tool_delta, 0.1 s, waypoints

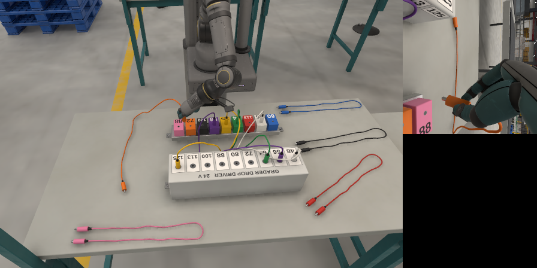R -66 603 672, -32 83 46, -83 -1 -56, 1, tips 16 30 104, 13 50 105, 5 38 52. Base. Camera 748, -1 72 69, 100 1 0

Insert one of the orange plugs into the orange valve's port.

R508463541501478500499t501518493i503481492m500500500
